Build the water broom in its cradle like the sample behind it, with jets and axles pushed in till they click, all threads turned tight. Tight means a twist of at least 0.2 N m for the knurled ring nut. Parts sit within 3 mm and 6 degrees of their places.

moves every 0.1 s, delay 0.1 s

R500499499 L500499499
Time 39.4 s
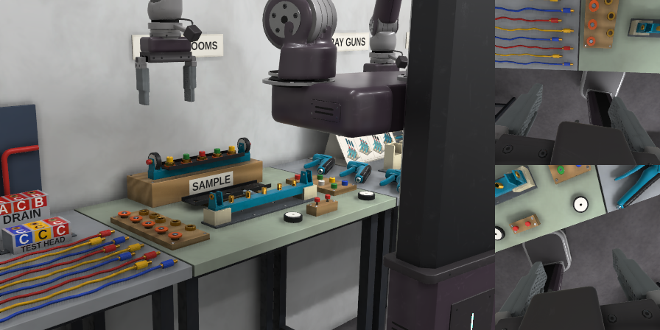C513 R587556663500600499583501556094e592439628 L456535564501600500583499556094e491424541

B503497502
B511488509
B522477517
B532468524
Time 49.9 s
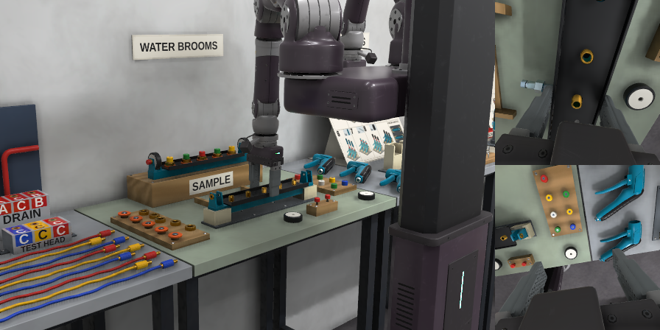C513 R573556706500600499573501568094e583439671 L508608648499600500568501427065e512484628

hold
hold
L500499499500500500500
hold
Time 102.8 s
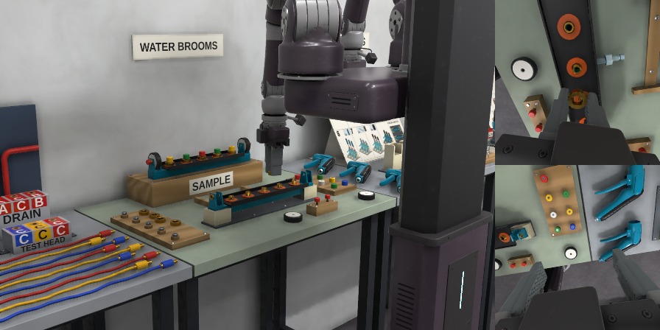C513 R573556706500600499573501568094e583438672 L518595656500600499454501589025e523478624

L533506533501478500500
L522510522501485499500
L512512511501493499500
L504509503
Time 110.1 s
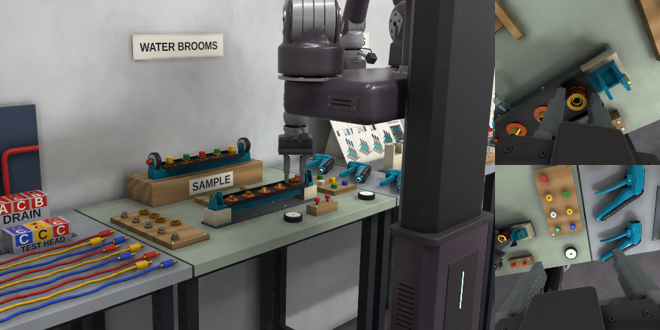C513 R573556706500600499573501568094e583438671 L530605669500600500598500520033e530491629

L500499498500443499500
L500499498500443499500
L500499498500444500500
L500499499501444500500
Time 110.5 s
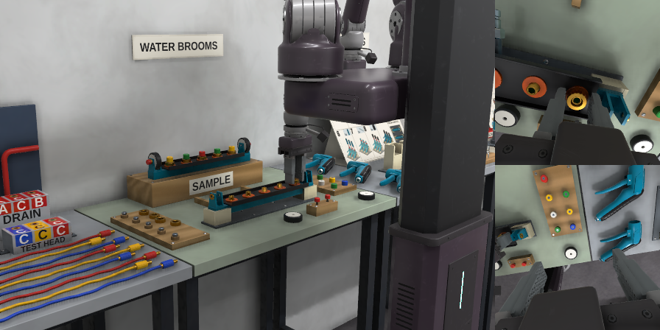C513 R573556706500600499573501568094e583438671 L530605668500600500552500585033e529491629

L500499499501444500500
L500499499501444499500
L500499499500443499500
L500499498500443499500
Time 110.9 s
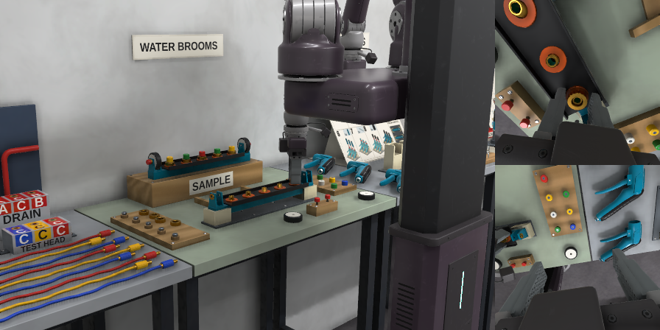C513 R573556706500600499573501568094e583438671 L530605668500600500474500597033e529491629

L500499498500443500500
L500499499501444500500
L500499499501448500500
L500499499500467500500
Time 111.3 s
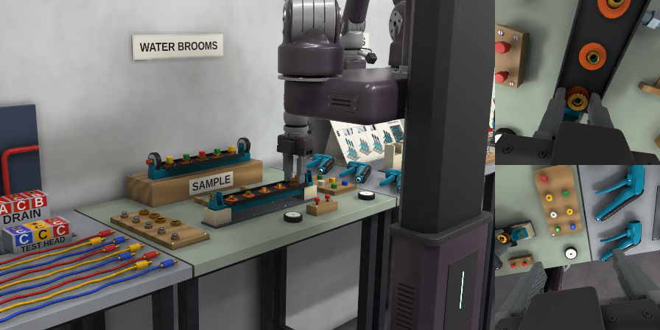C513 R573556706500600499573501568094e583438671 L530605668500600500412500547033e529491629

L500499499500487500500
hold
L500499498500500500483
hold
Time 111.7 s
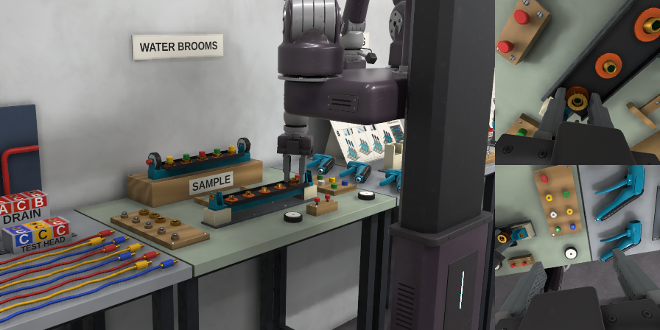C513 R573556706500600499573501568094e583438671 L530605668500600500404500528033e530491629

hold
hold
hold
hold
L501499499500523500490
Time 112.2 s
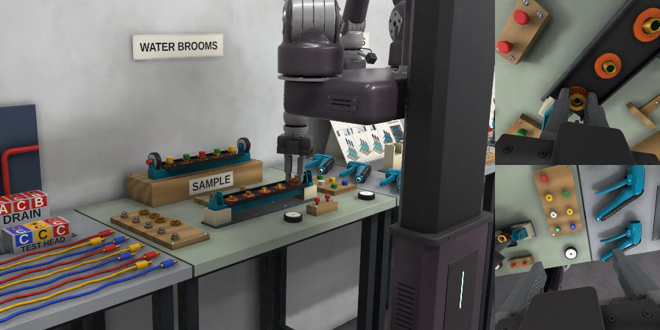C513 R573556706500600499573501568094e583438671 L530605668500600500404500528024e529491629

L501499499500546500500
L501499499500556500500
L501499499500557500500
L501499498500557500500
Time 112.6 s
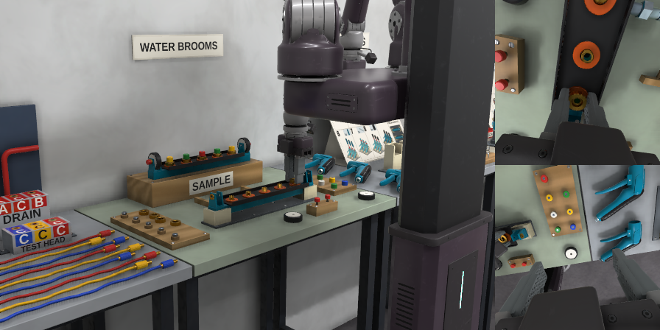C513 R573556706500600499573501568094e583438671 L530605668500600500447500585024e529491629

L501499498500557500500
L501499498500557501500
L501499498500557500500
L501499498500557500500
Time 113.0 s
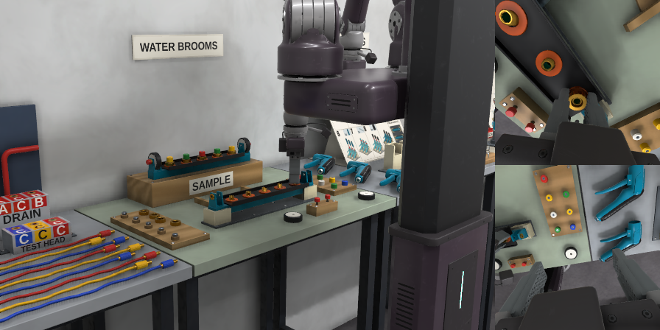C513 R573556706500600499573501568094e583438671 L530605668500600500525500597024e529490629

L501499498500557500500
L501499498500557500500
L501499498500557500500
L501499498500557501500
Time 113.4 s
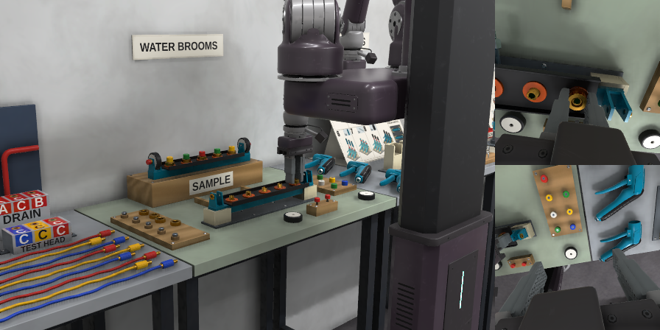C513 R573556706500600499573501568094e583438671 L530605669500600500588500548024e529491629

L501499498500557501500
L501499498500558500500
L501499498500557500500
L500499498500557500500
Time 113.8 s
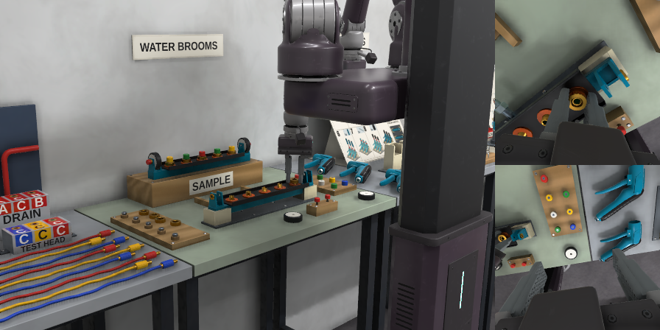C513 R573556706500600499573501568094e583438671 L530605669500600500595500469024e529491629

Re500501502 L500499498500557501500e500503497
L500499498500557501500
L500499498500556501500
L500499498500557501500
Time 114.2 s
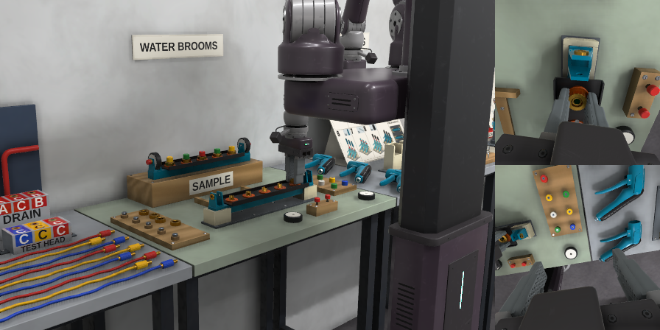C513 R573556706500600499573501568094e583438671 L530605669500600500542500409024e529491628

L500499498500557500500
L500499498500556500500
L500499498500556501500
L500499498501556501500
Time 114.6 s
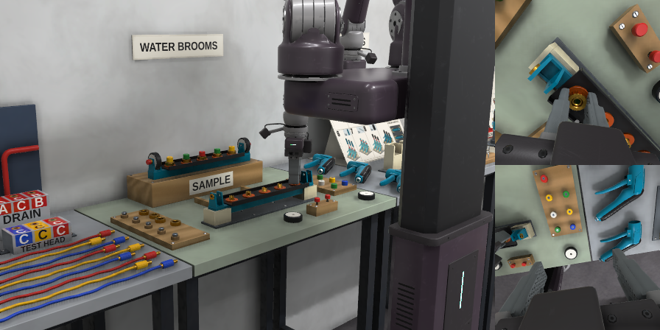C513 R573556706500600499573501568094e583438671 L530605668500600500463500407024e529491629

L500499498500557500500
L500499499500557500500
L500499499500553500500
L500499499501534500500
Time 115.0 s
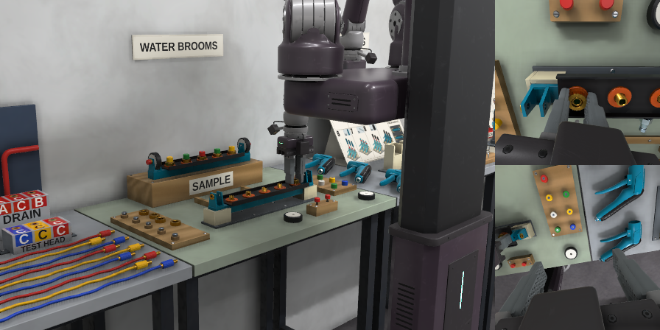C513 R573556706500600499573501568094e583438671 L530605668500600499407500462024e529491629

L500498499501509500510
L500498499501479500500
L500499498500457500500
L500500498500446500500
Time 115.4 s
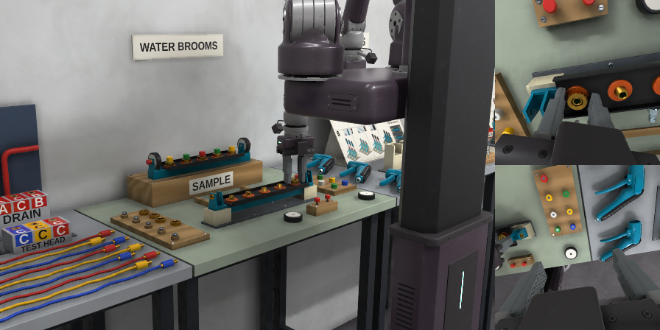C513 R573556706500600499573501568094e583438671 L530605668500600500416500445034e529491629

L500499499501443500500
L500499499501444499500
L500499499500444499500
L500499499500444499500
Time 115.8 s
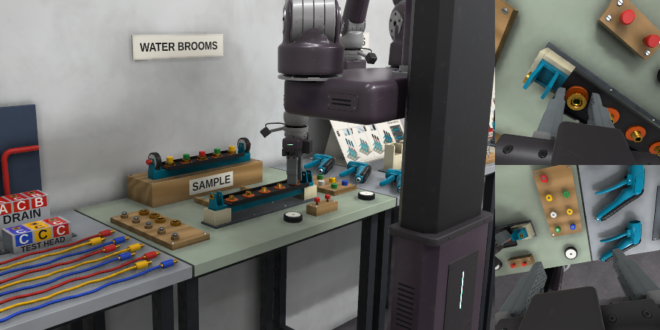C513 R573556706500600499573501568094e583438671 L530605668500600500482500402034e529491629

L500499499500443500500
L500499498500443500500
L501499498500443499500
L501499499500443499500
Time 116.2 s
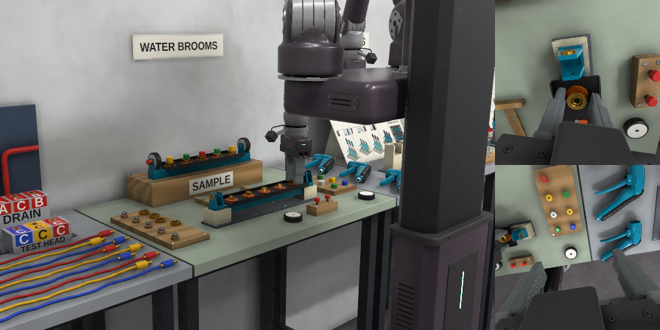C513 R573556706500600499573501568094e583438671 L530605668500600500560500420034e529491629

L500499499500443500500
L500499499500443500500
L500499498501444499500
L500499499501444499500
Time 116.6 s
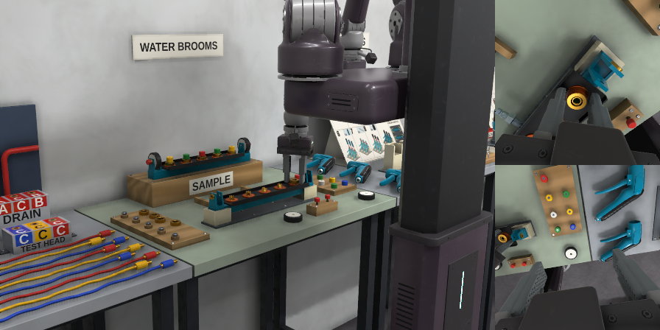C513 R573556706500600499573501568094e583438671 L530605668500600500599500489034e529491629

L500499499500443500500
L500499499500443500500
L500499499500444499500
L500499499501444499500
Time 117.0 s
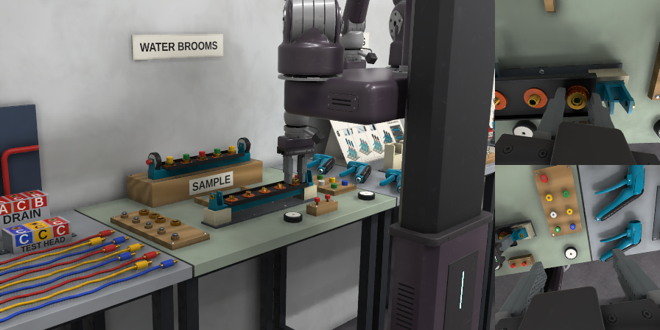C513 R573556706500600499573501568094e583438671 L530605668500600500576500566034e530491629

L500499499501444499500
L500499498500444500500
L500499498500444500500
L500499499501443499500
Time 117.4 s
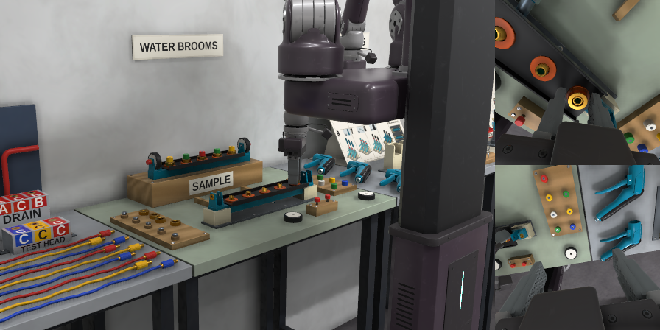C513 R573556706500600499573501568094e583438671 L530605668500600500505500600034e530491629

L500499499501443499500
L500499499500444499500
L501499499500443500500
L501499499500443500500
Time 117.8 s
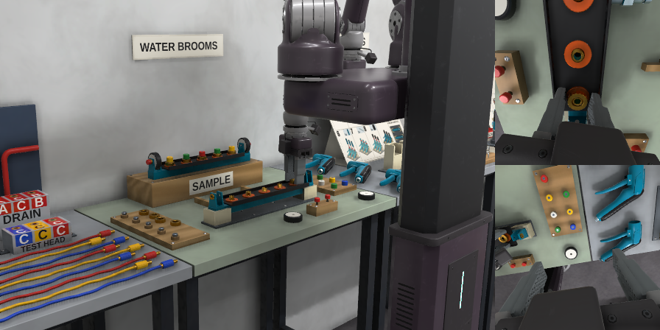C513 R573556706500600499573501568094e583438671 L530605668500600500430500572034e529491629

L500499498500447500500
L499499498501466500500
hold
hold
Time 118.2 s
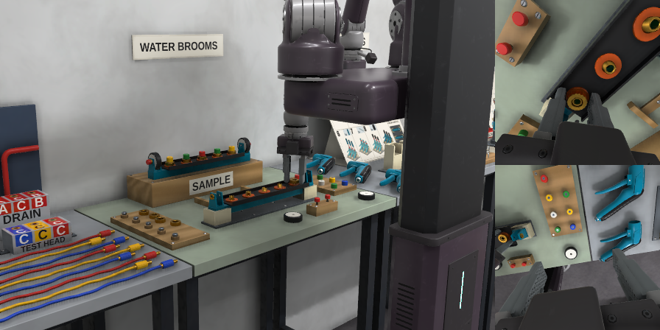C513 R573556706500600499573501568094e583438671 L530605668500600500404500528033e530491629

L501499499500500500490
L501499499500500500490
L501499499500500499490
hold
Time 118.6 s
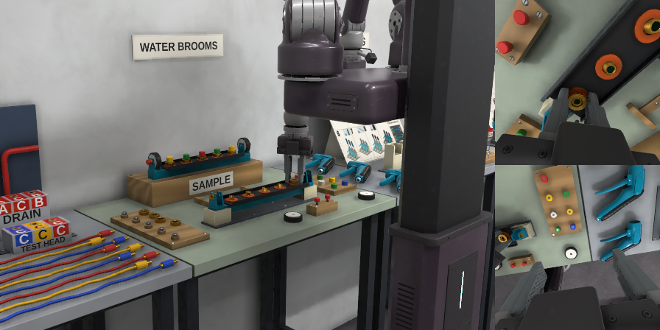C513 R573556706500600499573501568094e583438671 L530605668500600500404500528026e529491629

hold
hold
hold
hold
L501499499500523500500
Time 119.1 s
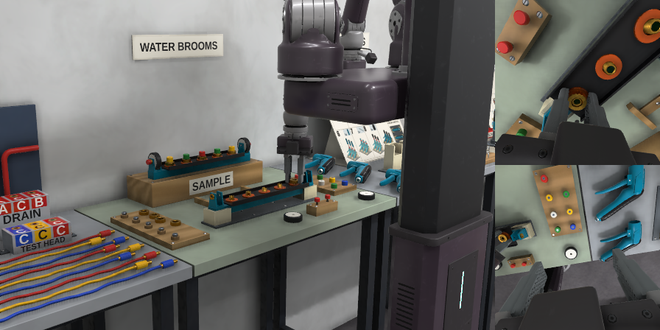C513 R573556706500600499573501568094e583438671 L530605668500600500404500528025e529491629

L501499499500546500500
L501500499500556501500
L501500499500557501500
L501500499500557500500
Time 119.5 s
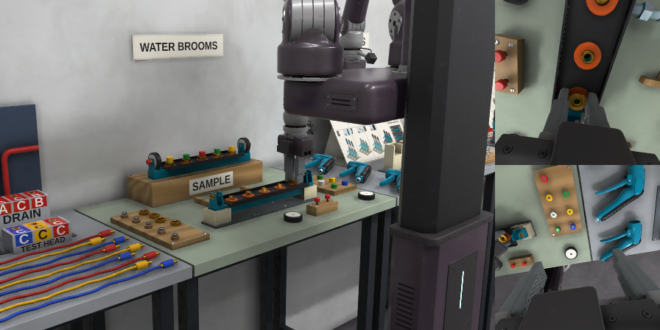C513 R573556706500600499573501568094e583438671 L530605668499600500446500584025e530491629

L501500499500557500500
L501500498500557500500
L501499498500558500500
L500499498500557500500
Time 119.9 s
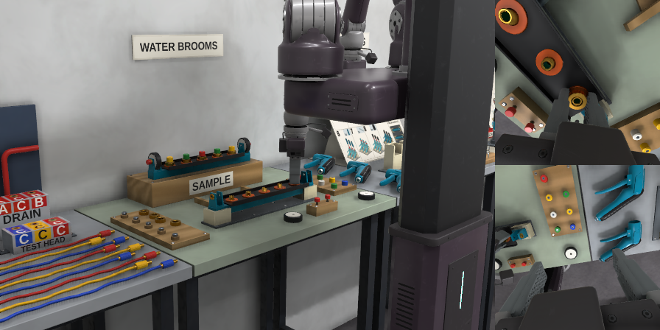C513 R573556706500600499573501568094e583438671 L530605669500600500525500597024e529491629

Re500501502 L500499498500556501500e500503497
L500499498500556501500
L500499498500557501500
L500499498499556501500
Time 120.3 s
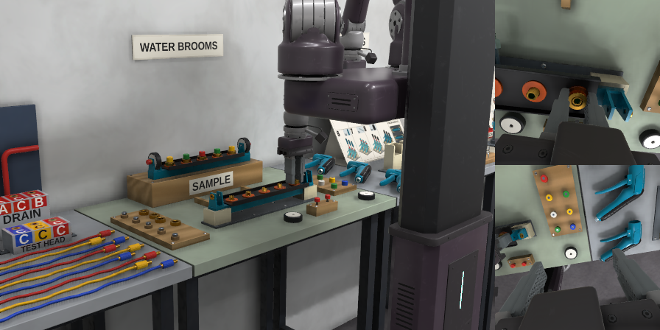C513 R573556706500600499573501568094e583438672 L530605668500600501588500547024e529491628

L500499498499556501500
L500499498500557501500
L500499498500557501500
L501499498500556501500
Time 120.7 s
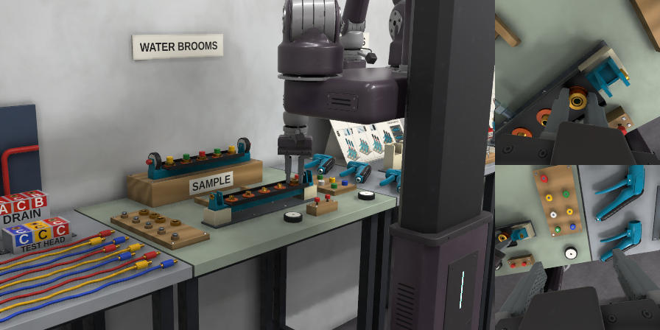C513 R573556706500600499573501568094e583438672 L530605668500600500595500468024e529491628

L501499498500556501500
L501499498500557501500
L501499498500557501500
L501499498500557501500
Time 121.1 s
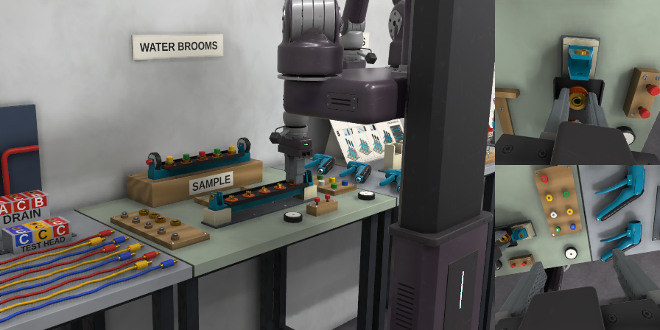C513 R573556706500600499573501568094e583438672 L530605668500600500542500409024e529491629

L501499498500556501500
L501499498500556501500
L501499498500557501500
L501499498500557501500
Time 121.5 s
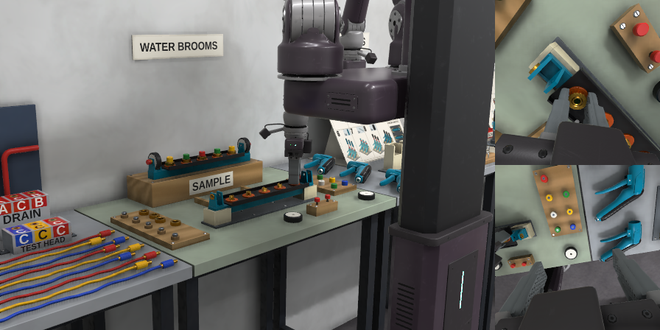C513 R573556706500600499573501568094e583438672 L530605668500600500463500407024e529491629

L501499498500557500500
L500499498500556500500
L500499498500553500500
L500499498500534500500
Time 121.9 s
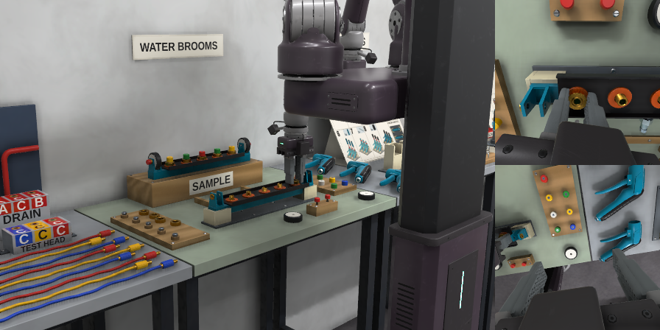C513 R573556706500600499573501568094e583438672 L530605669500600500407500462024e529491629

L500499498500510500510
L500499498501481500500
L501499498501459499500
L501499499501449499500
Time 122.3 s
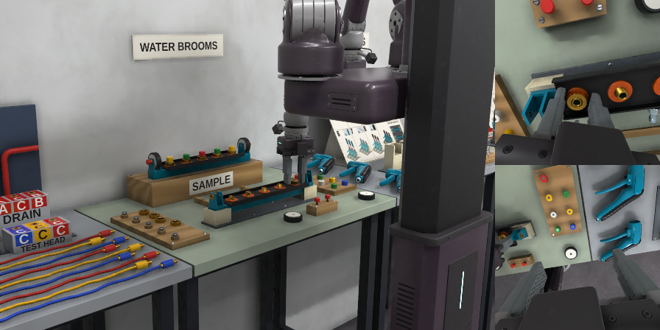C513 R573556706500600499573501568094e583438672 L530605668500600500415500447034e529491629

L500499499500447499500
L499499499500448500500
L499499499500447500500
L500499499500447500500
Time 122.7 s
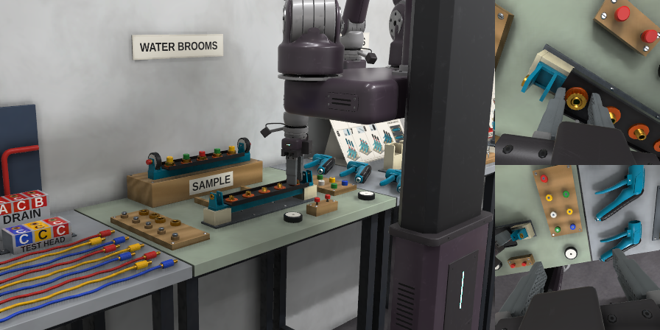C513 R573556706500600499573501568094e583438672 L530605668500600500476500403034e529491629

L500499499500447499500
L500499499500447499500
L500499499500447500500
L501500498500447500500
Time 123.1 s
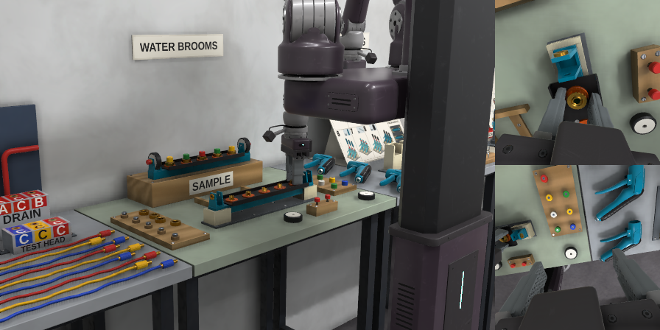C513 R573556706500600499573501568094e583438672 L530605668500600500550500413034e529491629

L501499498501447500500
L500499498501447499500
L500499499500447499500
L501499499500447499500
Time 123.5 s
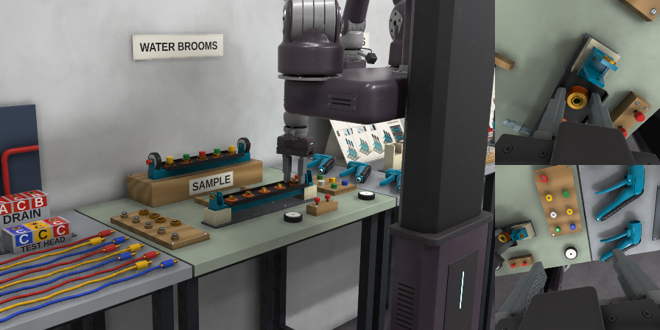C513 R573556706500600499573501568094e583438672 L530606668500600500596500472033e529491629

L501499499500447500500
L500499499500447500500
L500499499501447499500
L499499499501447499500
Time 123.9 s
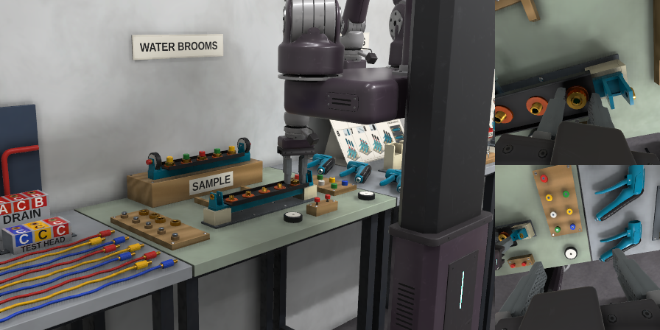C513 R573556706500600499573501568094e583438672 L530605668500600500589500546034e530491629

L499499498500447499500
L500499499500448499500
L500499499500451500500
L500499499500468500500
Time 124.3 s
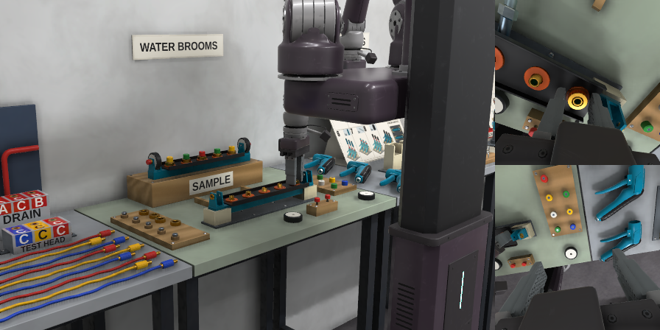C513 R573556706500600499573501568094e583438672 L530605668500600500533500594034e529491629

L500499498501488500500
hold
L500499499500500500482
hold
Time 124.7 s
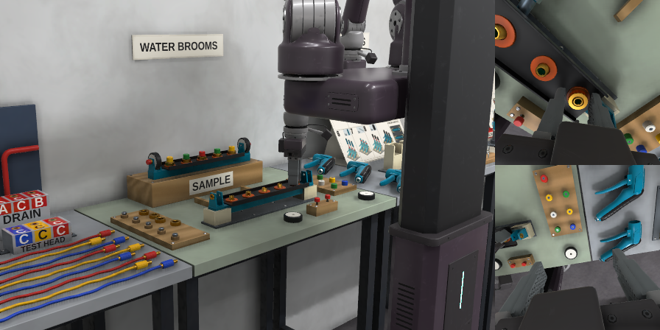C513 R573556706500600499573501568094e583438672 L530605668500600500523500597026e529491629

hold
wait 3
L500499498500522500500
L500499498500544500500
L500499498500553501500
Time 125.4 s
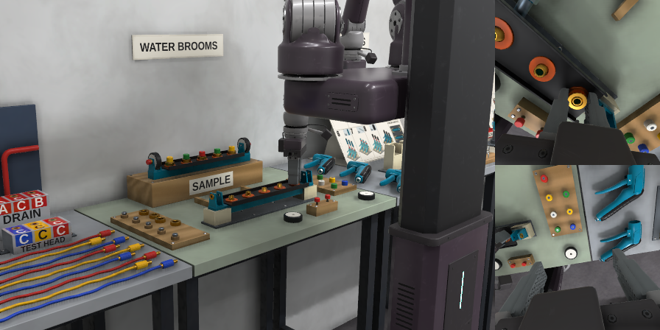C513 R573556706500600499573501568094e583438672 L530605668500600500542500591025e529491629

L500499498500553501500
L501499498500553501500
Re500501502 L501499499500554501500e500504497
L501499499499554501500
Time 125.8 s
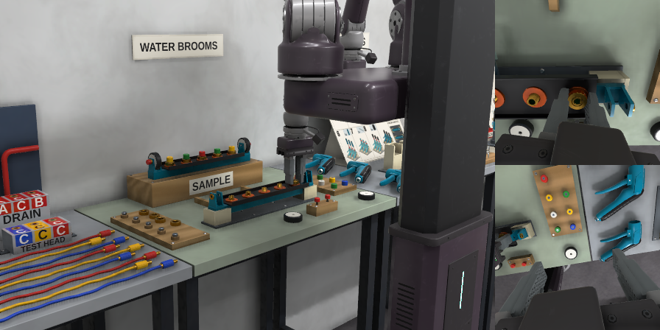C513 R573556706500600499573501568094e583438672 L530606668500600501593500536025e529491629

L501499499499553501500
L501499499500554501500
L501499499500551501500
L501499499500538500500
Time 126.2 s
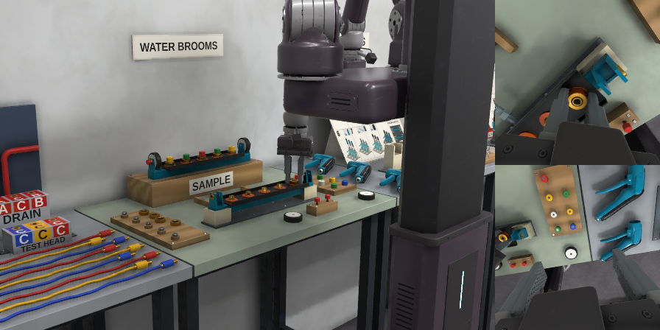C513 R573556706500600499573501568094e583438672 L530606668500600500592500460025e529492628

L501499499500523500500
L501499498500516500500
L501499498500514500500
L501499498500514500500
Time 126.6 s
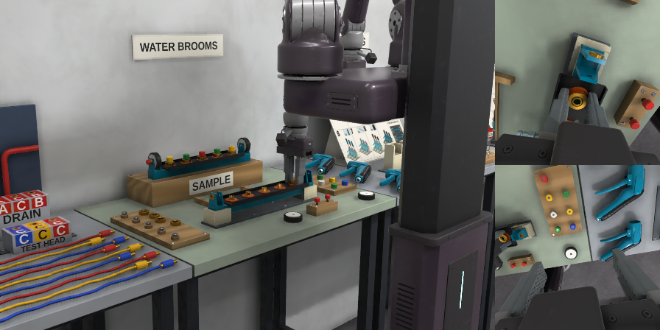C513 R573556706500600499573501568094e583438672 L530606668500600500572500431025e529492628

L501499498500513500500
L501499498500513500500
L501499498500514500500
L501499498500514500500
